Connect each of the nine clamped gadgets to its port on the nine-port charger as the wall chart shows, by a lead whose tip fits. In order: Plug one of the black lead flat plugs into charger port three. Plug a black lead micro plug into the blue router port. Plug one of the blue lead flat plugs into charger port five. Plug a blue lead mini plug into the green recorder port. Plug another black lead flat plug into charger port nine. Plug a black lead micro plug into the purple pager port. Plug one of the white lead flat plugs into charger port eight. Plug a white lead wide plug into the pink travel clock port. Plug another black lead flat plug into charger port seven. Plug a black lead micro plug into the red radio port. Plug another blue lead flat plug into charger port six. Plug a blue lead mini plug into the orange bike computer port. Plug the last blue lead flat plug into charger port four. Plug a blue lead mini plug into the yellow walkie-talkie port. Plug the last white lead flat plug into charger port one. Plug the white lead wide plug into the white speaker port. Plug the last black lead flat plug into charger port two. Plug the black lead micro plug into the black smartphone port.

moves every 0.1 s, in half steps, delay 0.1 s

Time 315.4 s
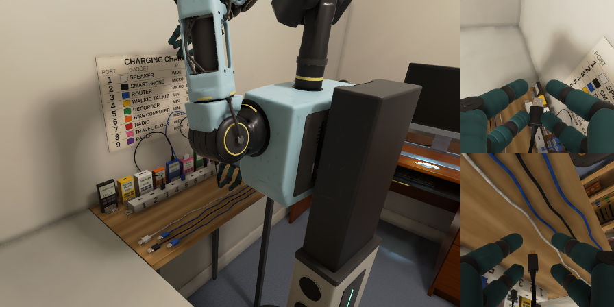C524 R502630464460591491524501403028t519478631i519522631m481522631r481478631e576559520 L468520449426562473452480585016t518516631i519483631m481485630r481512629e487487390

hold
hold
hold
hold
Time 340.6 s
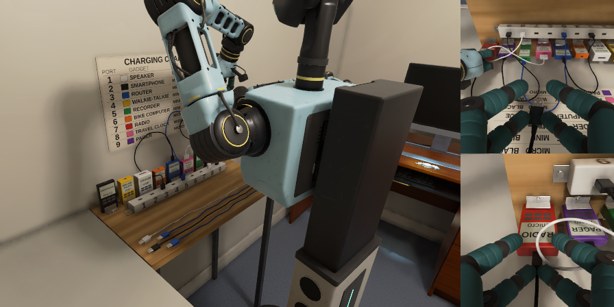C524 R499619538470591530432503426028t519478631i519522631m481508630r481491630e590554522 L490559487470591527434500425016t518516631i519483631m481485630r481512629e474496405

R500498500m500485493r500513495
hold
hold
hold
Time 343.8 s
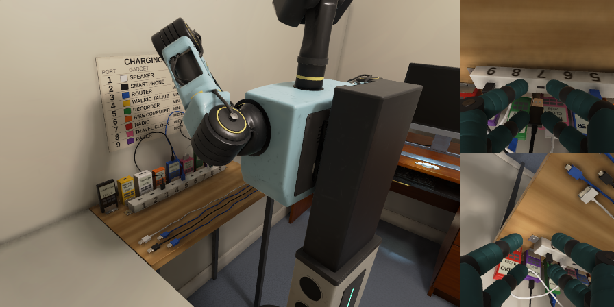C524 R532614519459591506488501401028t519478631i519522631m481518631r481482631e630554508 L488623491477592533433509426017t518516631i519483631m481485630r481512629e470517428

R501500496 L469550522e456572508
L483532510e474546505
hold
L498502499
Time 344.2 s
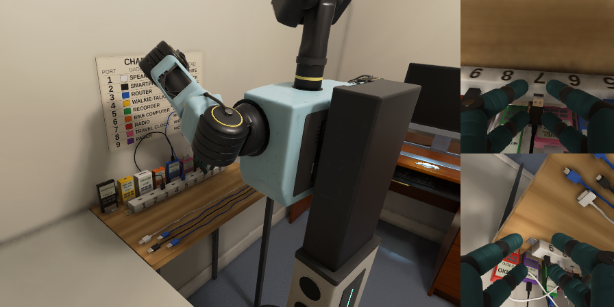C524 R533614519459591505489500401028t519478631i519522631m481518631r481482631e631554507 L483632495478591534433511426017t518516631i519483631m481485630r481512629e462530430

hold
hold
hold
hold
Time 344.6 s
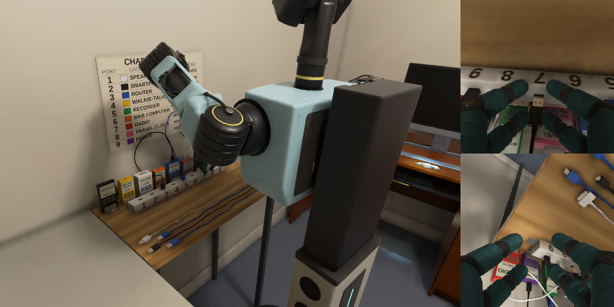C524 R533614518459591505489500401028t519478631i519522631m481518631r481482631e631554507 L483632495477591534433511426017t518516631i519483631m481485630r481512629e461531430

L498504499499502498500
L498510499497502495500e483522495
L495512503497502495500e480530496
L493510502e480530496
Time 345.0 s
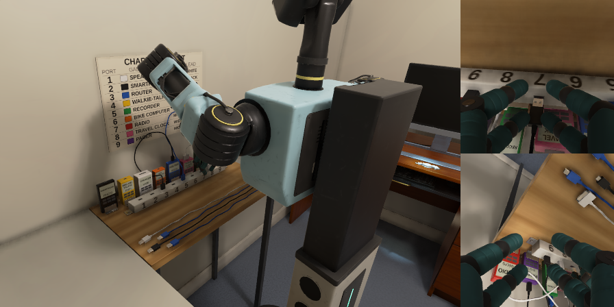C524 R533614518459591505489500401028t519478631i519522631m481518631r481482631e631554507 L482633495479592533433511427017t518516631i519483631m481485630r481512629e460532430

L493506504e486524498
L495506503e488524499
L498506501e487524496
L501508498500498500500e490524499
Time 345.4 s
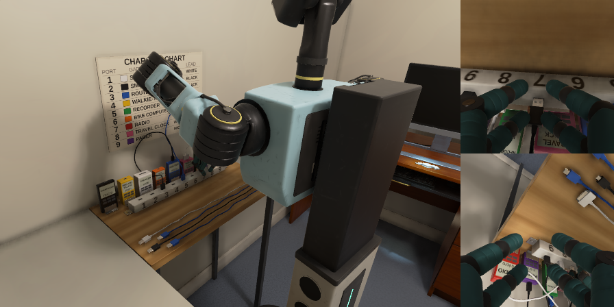C524 R533614518459591505489500401028t519478631i519522631m481518631r481482631e631554507 L481635496480592533433511427017t518516631i519483631m481485630r481512629e457536429

L501510496502492501500
L502510499503488503500
L499510498501504502500
L497510495502518501500e484518491
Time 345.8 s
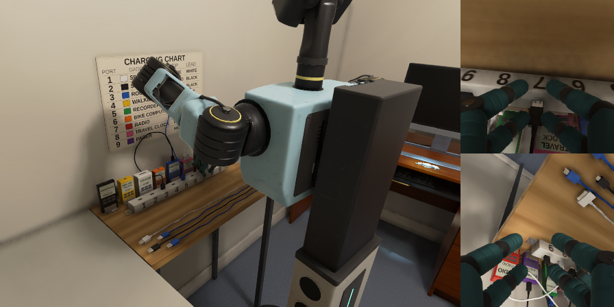C524 R533614518459591505489500401028t519478631i519522631m481518631r481482631e631554507 L482636496478592533435511425017t518516631i519483631m481485630r481511629e457539429

L497510497500512500500e482524491
L498510499501494498500e492528500
Le499522504
L501508498500496500500
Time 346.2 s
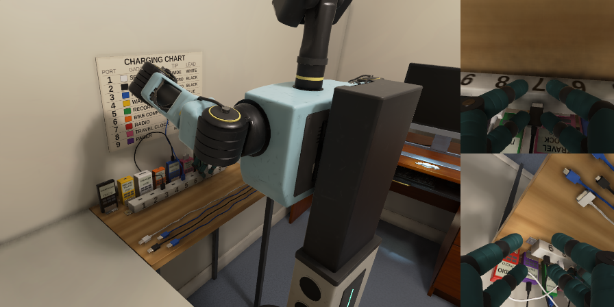C524 R533614518459591505489500401028t519478631i519522631m481518631r481482631e630554507 L481637496479591534433512427017t518516631i519483631m481485630r481511629e454542428

L499508498
L499508498498504499500
hold
hold
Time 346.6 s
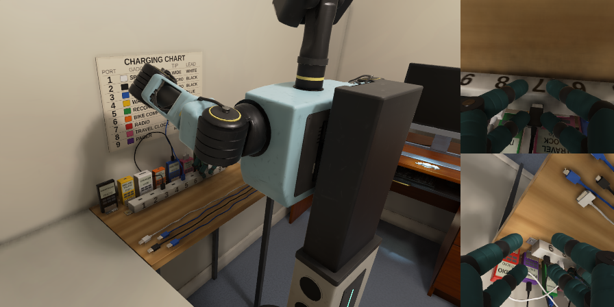C524 R533614518459591505489500401028t519478631i519522631m481518631r481482631e630554507 L482637496478591534433512427017t518516631i519483631m481485630r481511629e454543428

hold
Lm500497499r500503499
Lm500491500r500507498
Lm500491499
L499500498m500491500r500507498
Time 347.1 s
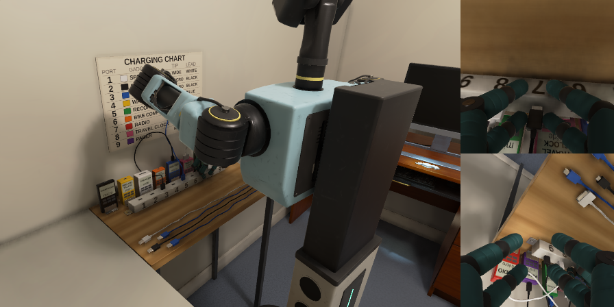C524 R533614519459591505489500401028t519478631i519522631m481518631r481482631e630554507 L481638496479592534432511427017t518516631i519483631m481480630r481515627e454543428

Lm500499501r500506502
Lm500503501r500503503
Lm500505501r500499503
Lr500499503
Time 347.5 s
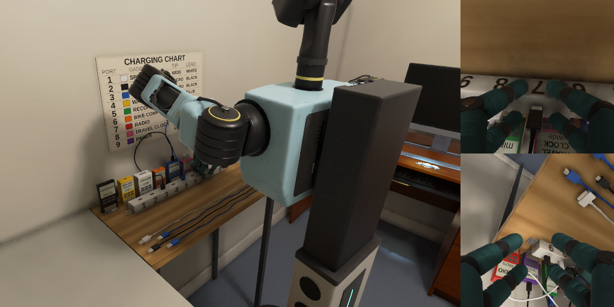C524 R533614518459591505489500401028t519478631i519522631m481518631r481482631e631554507 L481638496479592534432511427017t518516631i519483631m481477631r481521629e454543428

hold
hold
hold
L500476500493498510500
L501458504486496519500
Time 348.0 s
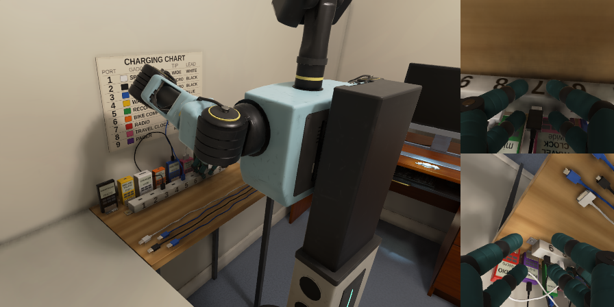C524 R533614518459591505489500401028t519478631i519522631m481518631r481482631e631554507 L481638496479592534432511427017t518516631i519483631m481480631r481520631e454543428

L501460504489496518500
L504478501
hold
hold
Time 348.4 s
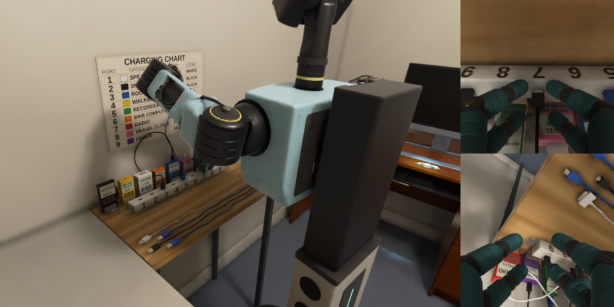C524 R533614519459591505489500401028t519478631i519522631m481518631r481482631e631554507 L481632497470591528433501426017t518516631i519483631m481480631r481520631e458540431

hold
Lt500495500i500505500m500505500r500495500
Lm500510500
Lt500495500i500505500m500504500r500495500
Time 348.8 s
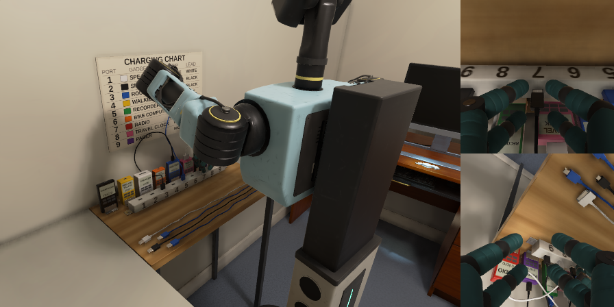C524 R533614518459591505489500401028t519478631i519522631m481518631r481482631e631554507 L481632497470591528433501426013t518514631i519485631m481482631r481518631e458540431

Li500503500m500505500r500495500
Li500502500m500503500r500495500
Lt500498499i500503499m500504499r500497499
Lt500494498i500509497m500509497r500492497
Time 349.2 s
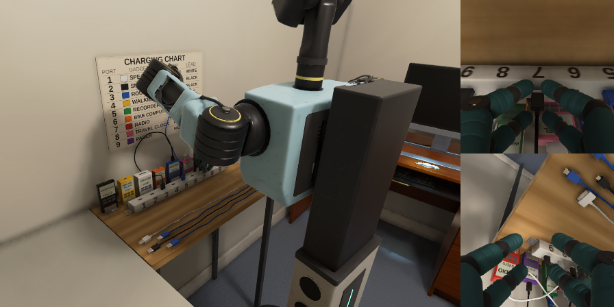C524 R533614518459591505489500401028t519478631i519522631m481518631r481482631e631554507 L481632497470591528433501426005t518511631i519489631m481488631r481512631e458540431

Lt500499500i500501500m500501500r500498500
L499500498t500501501i500499501
L499506498t500503501r500501501
L499512498i500498501m500498501
